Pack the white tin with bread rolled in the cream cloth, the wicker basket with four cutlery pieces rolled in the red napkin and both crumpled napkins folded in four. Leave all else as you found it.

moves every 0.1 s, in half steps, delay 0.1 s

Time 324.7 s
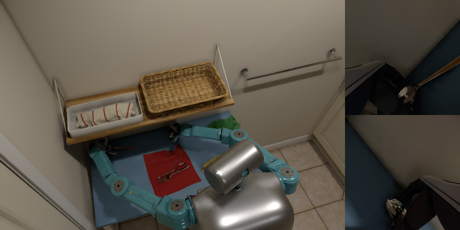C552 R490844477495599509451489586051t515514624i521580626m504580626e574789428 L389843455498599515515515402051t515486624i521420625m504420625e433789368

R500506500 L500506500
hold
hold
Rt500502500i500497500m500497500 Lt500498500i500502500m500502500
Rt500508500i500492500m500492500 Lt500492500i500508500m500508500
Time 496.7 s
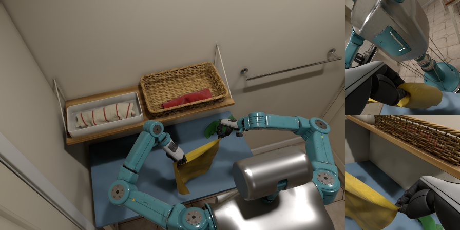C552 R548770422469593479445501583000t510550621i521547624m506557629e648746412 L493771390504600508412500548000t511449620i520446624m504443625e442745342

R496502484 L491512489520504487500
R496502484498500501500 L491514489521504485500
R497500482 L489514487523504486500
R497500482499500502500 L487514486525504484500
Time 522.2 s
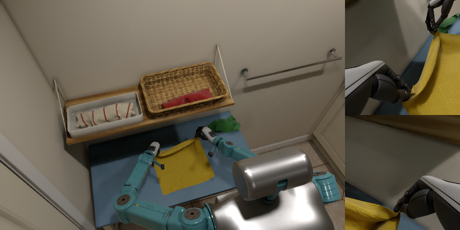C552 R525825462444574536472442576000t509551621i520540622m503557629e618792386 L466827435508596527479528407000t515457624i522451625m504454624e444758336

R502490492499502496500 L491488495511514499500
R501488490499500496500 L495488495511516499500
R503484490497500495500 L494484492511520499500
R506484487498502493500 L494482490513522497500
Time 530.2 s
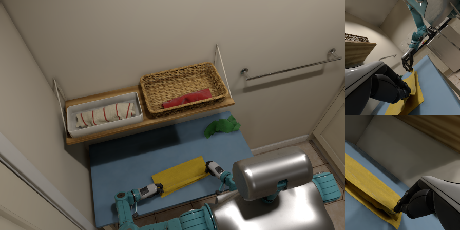C552 R536841413466588533459454579000t509552621i520540621m503557629e635799373 L472840383554579529430562464000t514453623i522451625m503452625e452780310

hold
hold
hold
R499480502498500499500 L499486502500498500500
R499462502496500499500 L499472504501496498500
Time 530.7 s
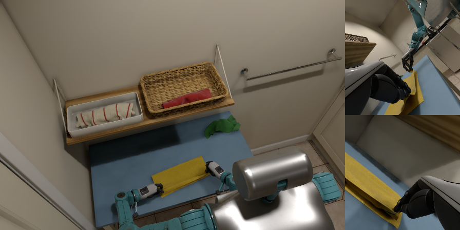C552 R536840413466588533460455579000t509552621i520540621m503557629e636799373 L472839383554579529430562463000t514453623i522451625m503452625e452780310

R499452504495500496500e501488525 L496464505501494496500
R496452505493500496500 L496464507501492496500
R495452509493500496500 L495464511502492499500
R495450511493502496500 L494462513501492498500
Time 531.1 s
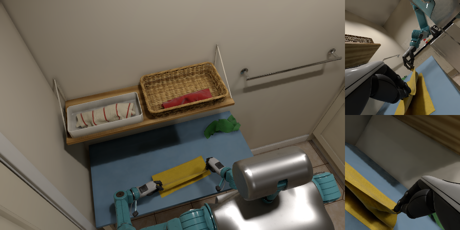C552 R536830414468590529459459581000t509552621i520540621m503557629e635797378 L472832385554577532433563460000t514453623i522451625m503452625e450777306

R492450512491502495500 L493460517501492498500
R492452514489500495500 L493460519501490498500
R490452522488500492500e477478539 L491460525498488499500
R486452529486500492500e469472545 L488458528492486500500e491486495
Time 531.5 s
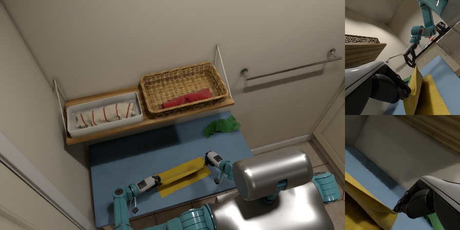C552 R534820417472593522458467585000t509552621i520540621m503557629e631793384 L470824389553577535437564455000t514453623i522450625m503453625e448774303

R479452540482500489500 L484456537484484498500e488484507
R476452549480500488500 L479456544478484496500e484476519
R471456558480500488500 L475460551474482495500
R470462562482500491500 L473464553474482497500
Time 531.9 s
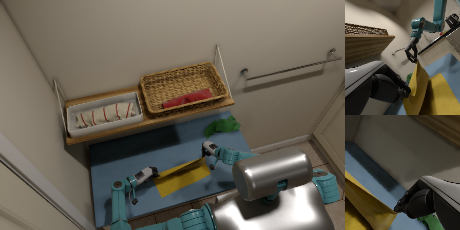C552 R529810426479597509456482588000t509551621i520540621m503557629e621785394 L466815398551581530444557440000t514453623i522450625m503453625e445770307

R470472562485500494500 L473474553478482498500
R473482561489500495500 L475484551485482500500
R475496560 L478496550493484502500
R476506556 L476504547498486506500
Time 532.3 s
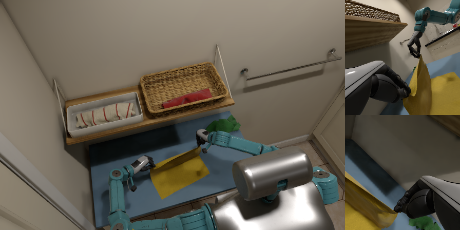C552 R523806439483599501455492589000t509551621i520540621m503557628e612778399 L461811409548584526453549427000t514452623i522450625m503453625e444768315

R477518552500500500500 L477512545500486506500
R478524550 L480516542502486507500
R478528548500500500500 L481520540504488507500
R479532544 L481522538506490508500
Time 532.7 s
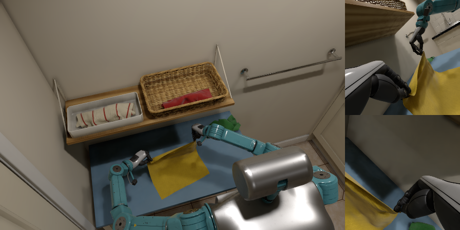C552 R518810449484599500455493589000t509551621i520540621m503557628e605774400 L457814418541586531457549424000t514452623i522450625m503453625e447771322

R482536541 L482526536508490508500
R483540539e469476506 L482526534510490509500
R483540539e467468507 L485528533510490509500
R486538536e462470504 L486528529510492509500
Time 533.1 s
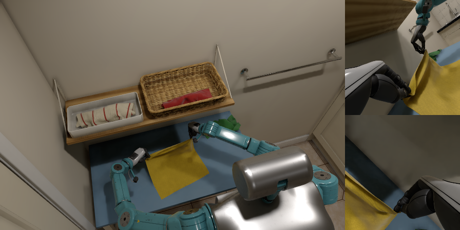C552 R514817457484599499455493589000t509551621i520540621m503557628e598769401 L453820426534585539459551424000t514452623i522450625m503453625e450775328

R494526523e475482499 L491518518
hold
hold
R502502501501500498500
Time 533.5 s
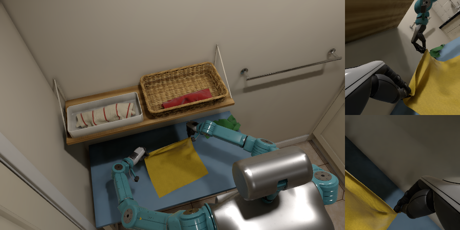C552 R513820460483599500455492589000t509551621i520540621m503557628e595766401 L452822429532585542459552425000t514452623i522450625m503453625e452776330

hold
hold
hold
R503494488502500501500 L501498488504504499500
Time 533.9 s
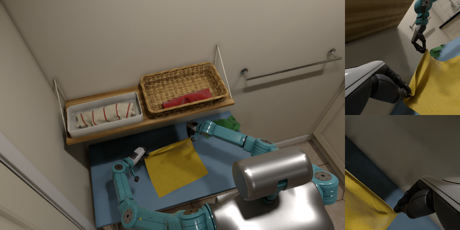C552 R513821460484599500455493589000t509551621i520540621m503557628e594766401 L452822429532585542459552425000t514452623i522450625m503453625e452776330

R504488476505502504500e536510512 L503498474507508498500
R507486467505502504500e542512514 L505498466509510498500
R508488465505502504500 L506496464509512498500
R508492463507500504500 L508500463509514498500e492498475
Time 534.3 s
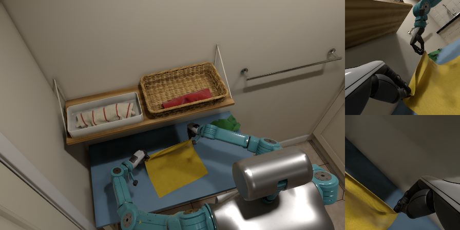C552 R514818454482598504456488589000t509551621i520540621m503557628e602769402 L453822422536582544455557431000t514452623i522450625m503452625e452777325

R509494461509500505500 L509500461509514498500e492498475
R512496458509502505500 L512500458508514500500
R515500454509502505500 L514500456510516501500
R520504450513500506500 L515504452512518503500
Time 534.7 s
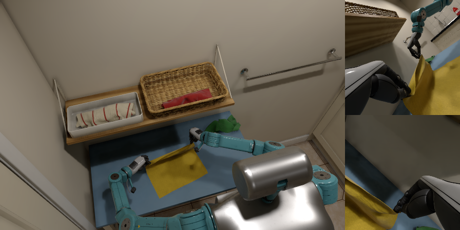C552 R516817445479597511458481588000t509551621i520540621m503557629e609775401 L455821414541579546448561440000t514452623i522451625m503452625e450777320

R524510444514500508500 L518510451513518506500
R529522442518498509500e549540474 L524516451513518506500
R531530440518498509500 L527522449513518506500
R531534440518498509500 L526528451511516505500
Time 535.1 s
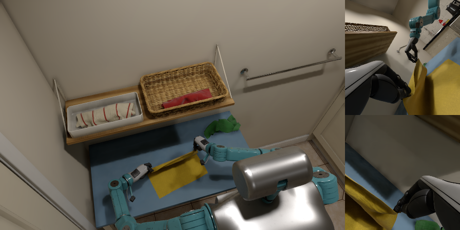C552 R522821434472593523459467585000t509552621i520540621m503557629e619784395 L460824403543576548439564453000t514452623i522451625m503452625e451779313

R528536443516500509500 L523530455509516505500
R524536451512500508500 L519528460509514505500
R522536456510500507500 L518528464507512504500
R521536462511498505500 L518528466505512504500
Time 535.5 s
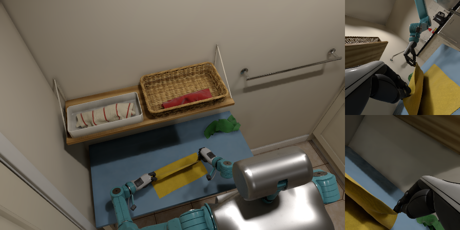C552 R527828423467589532461456581000t509552621i520540621m503557629e626792387 L465830395546575548433565464000t514452623i522451625m503452625e453781309

R518536466509498505500 L515528469503510503500
R517534469507500504500 L512526472503508503500
R514534473505500504500 L511526476503508503500e501502496
R513532477505498504500 L510524480501508502500
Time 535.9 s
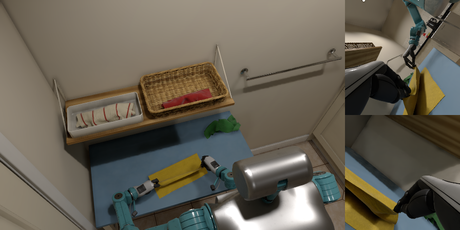C552 R531835417464586537462450578000t509552621i520540621m503557629e630796380 L468836389547574548429564470000t514452623i522451625m503452625e454783307

R512530480505498504500 L507524481501506502500
R511530482 L507522483499504502500
R508526486502500501500 L508520486499504502500
R505518491 L505512491
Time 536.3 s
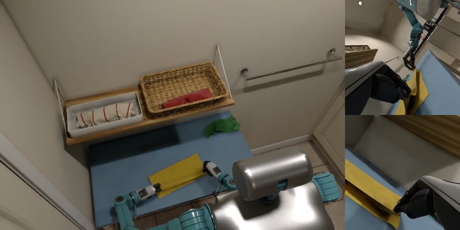C552 R533841413462584539462448576000t509552621i520540621m503557629e632798376 L469841385548575546427563473000t514452623i522451625m503452625e455784307

hold
hold
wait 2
R502500501 L501502498
R502500499 L502504494
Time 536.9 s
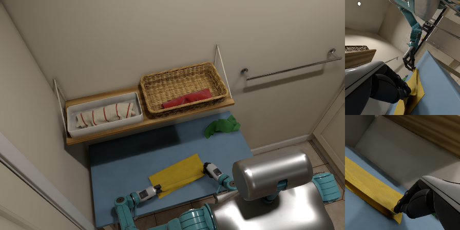C552 R533842412462584539462448576000t509552621i520540621m503557629e632798376 L470841384548575546427563473000t514452623i522451625m503452625e455784307

R505502497 L502504492
R505504497 L500504492
R505504497 L500504492
R503502497 L502504492
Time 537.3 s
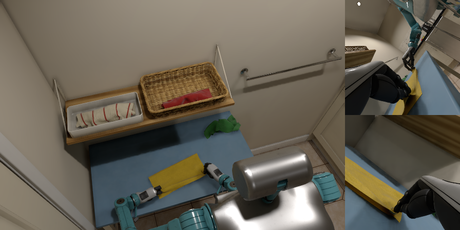C552 R534843412462584539462448576000t509552621i520540621m503557629e633798375 L470842383548575546427563473000t514452623i522451625m503452625e456784306

L502502494
hold
hold
hold
Rt510524487i498488493m502481490 Lt506471484i496523488m502512493
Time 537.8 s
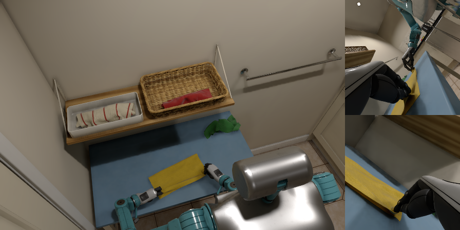C552 R534843412462584539462448576000t509552621i520540621m503557629e633798375 L470843382548575546427563473000t514452623i522451625m503452625e456784305

Rt508507496i500501499m502490493 Lt504488494i498510495m501501497
Rt505487502i501515503m500501496 Lt502508500i499492500m501490499
Rt504480504i501520504m498505497 Lt501516502i499488500m500487500
Rt505476505i501522504 Lt501520503i499488500m501488501
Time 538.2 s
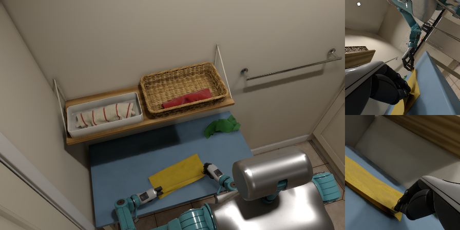C552 R534843412462584539462448576000t510551619i520541619m504561626e633798375 L470843382548575546427563473000t514457623i522443626m504443625e456784305

Rt507473506i501528506m500502498 Lt501515502i498492499m501493500
R500500500t508470507i501531508 Lt500505500i499498500m500498500
Rt511471506i501529507m500499500 Lt500499500i500501500m500501500
Rt501497501i500502501 Lt500497500i500499500m499500500
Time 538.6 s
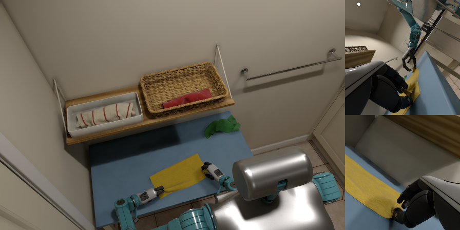C552 R534842412462584539462447576027t517525625i521572626m504562625e633798375 L470843382548575546427563473017t515469624i521437625m504437625e456784305

R501502498500500500500t499504500i500491499 Lt501493499i500502499m500501499
Rt498506500i500489499 Lt501490498i500504499m500502499
Rt498505499
Lt500496499
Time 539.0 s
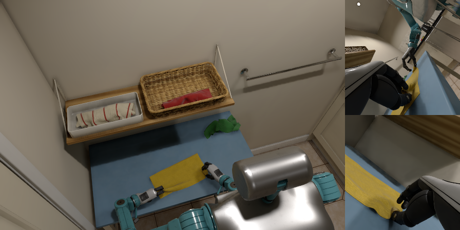C552 R534843412462584539462447576018t516530625i521563626m504562625e633798375 L470843382548575546427563473006t516460623i521440624m504439624e456784305

Lt500501500i500499500
R503500497 L497500495t499503501
R508500492 L493500490t499503501m500500501
R515498490 L487498486t500503501i500499501
R517498490 L487498486t500506501i500499501m500499501
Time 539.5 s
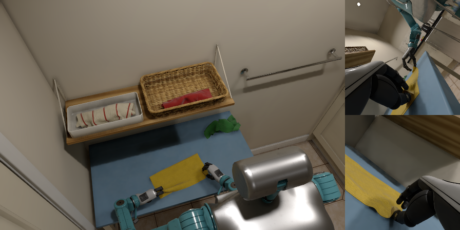C552 R535843411462584539462448576016t515531624i521562626m504562625e635799374 L469843381548575546427563473008t515462623i521439624m504439625e455784304

R519496493 L487498486t500506501
R516496496 L487496488m500499500
hold
L496500499
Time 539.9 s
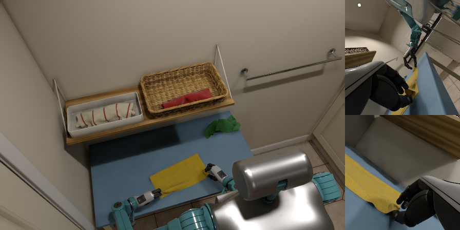C552 R539842409462584539462447576016t515531624i521562626m504562625e638798374 L466842378548575546427563473014t515468624i521438625m504438625e455783303

R500500500
hold
Rt500497500i500503500m500504500 L500498500498500499500t500502500i500497500m500498500
R504498495t500492500i500508500m500508500 L496484499489502503500t500508500i500492500m500492500
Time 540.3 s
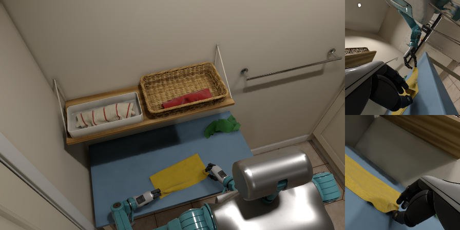C552 R539842409462584539462447576017t515531624i521563626m504563625e638798374 L466842378548575546427563473016t515469624i521438625m504438625e455783303

R508496492t500497500i500503500m500503500 L492470500478504504500t500502500i500498500m500498500
R511492491 L492462500472504505500t500506500i500495500m500495500
R513492491t500503500i500497500m500497500 L494462500471504507500t500502500i500498500m500498500
R514490494t500505499i500496499m500499499 L498468501475504510500t500503500i500497500m500497500
